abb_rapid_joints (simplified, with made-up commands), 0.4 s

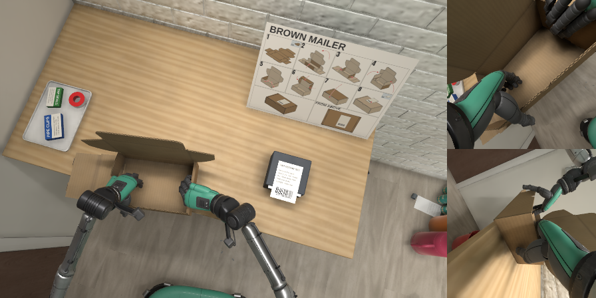R joints 59 17 -54 69 84 -48 -85, 625 47 884, 54 25 -80, -19 97 17, 4, tips 14 40 123, 22 59 124, 5 58 124, -12 59 121, -27 60 109. L joints 45 27 -22 88 34 -95 11, 563 233 882, -29 5 -96, -95 14 29, 85, tips 15 3 124, 21 -98 125, 4 -96 126, -12 -96 122, -27 -93 108. Torso joints 258. Base. Camera 504 -63 1874, 25 4 -97, 15 -99 0
T_ROB_R: MoveAbsJ [59.1,17.4,-53.8,69.0,83.7,-47.6,-85.2], v10, fine, tool0;
T_ROB_R: g_MoveTo 3.6;
T_ROB_R: Set_thumb [14.5,40.0,123.3];
T_ROB_R: Set_index [22.2,58.8,123.8];
T_ROB_R: Set_middle [4.7,58.4,124.0];
T_ROB_R: Set_ring [-11.9,58.6,121.1];
T_ROB_R: Set_little [-27.4,60.4,108.8];
T_ROB_L: MoveAbsJ [44.6,27.0,-22.3,87.5,34.0,-94.5,10.7], v10, fine, tool0;
T_ROB_L: g_MoveTo 84.9;
T_ROB_L: Set_thumb [15.0,3.2,124.4];
T_ROB_L: Set_index [21.0,-97.7,125.2];
T_ROB_L: Set_middle [4.2,-95.6,125.5];
T_ROB_L: Set_ring [-12.3,-96.0,121.8];
T_ROB_L: Set_little [-27.1,-93.3,107.6];
Set_torso [258.1];
Set_base [0.0,0.0,0.0];

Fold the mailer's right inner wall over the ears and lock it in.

T_ROB_R: MoveAbsJ [55.1,16.0,-49.5,64.8,92.2,-47.3,-101.9], v50, fine, tool0;
T_ROB_R: g_MoveTo 0.0;
T_ROB_R: Set_thumb [20.9,79.4,99.4];
T_ROB_R: Set_index [20.4,42.4,116.9];
T_ROB_R: Set_middle [4.4,49.8,120.6];
T_ROB_R: Set_ring [-11.6,54.5,119.7];
T_ROB_R: Set_little [-26.7,58.9,108.7];
T_ROB_L: MoveAbsJ [45.3,26.5,-22.6,86.0,34.0,-94.4,10.3], v20, fine, tool0;
T_ROB_L: g_MoveTo 83.9;
T_ROB_L: Set_thumb [15.0,0.3,124.3];
T_ROB_L: Set_index [21.0,-97.7,124.2];
T_ROB_L: Set_middle [4.1,-98.4,125.6];
T_ROB_L: Set_ring [-12.3,-96.2,121.8];
T_ROB_L: Set_little [-27.8,-96.8,105.9];
Set_base [-0.1,0.0,0.0];
